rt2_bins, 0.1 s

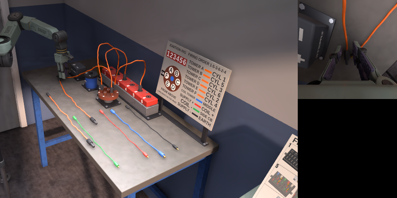R 574 -23 38, 2 -6 -100, -87 -49 1, 30. Base. Camera 76 -1790 909, 47 73 -50, 86 -51 7

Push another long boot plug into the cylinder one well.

0 130 125 124 128 128 128 192 128 128 128
